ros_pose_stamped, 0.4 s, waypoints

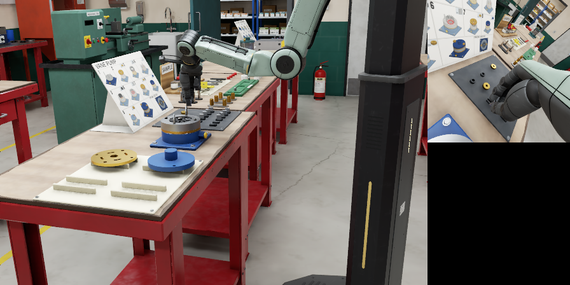R 619 39 118, 4 -4 -100, 60 -80 5, 0, tips 19 45 148, 32 63 150, 8 64 150, -13 51 68. Base. Camera -506 1352 490, 58 -76 -30, -80 -60 -2
pose: {position: {x: 0.6190, y: 0.0385, z: 0.1182}, orientation: {x: 0.949, y: 0.315, z: 0.013, w: 0.024}}
gripper: {position: 0.0000}
thumb: {thumb_x: 0.0193, thumb_y: 0.0452, thumb_z: 0.1483}
index: {index_x: 0.0317, index_y: 0.0630, index_z: 0.1501}
middle: {middle_x: 0.0079, middle_y: 0.0640, middle_z: 0.1496}
ring: {ring_x: -0.0134, ring_y: 0.0512, ring_z: 0.0677}
base: {forward: 0.0000, left: 0.0000, turn_left: 0.000}

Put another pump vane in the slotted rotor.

pose: {position: {x: 0.5846, y: 0.1367, z: 0.1522}, orientation: {x: 0.890, y: 0.455, z: 0.013, w: 0.018}}
gripper: {position: 0.0004}
thumb: {thumb_x: 0.0205, thumb_y: 0.0573, thumb_z: 0.1448}
index: {index_x: 0.0296, index_y: 0.0558, index_z: 0.1474}
middle: {middle_x: 0.0080, middle_y: 0.0588, middle_z: 0.1473}
ring: {ring_x: -0.0134, ring_y: 0.0520, ring_z: 0.0676}
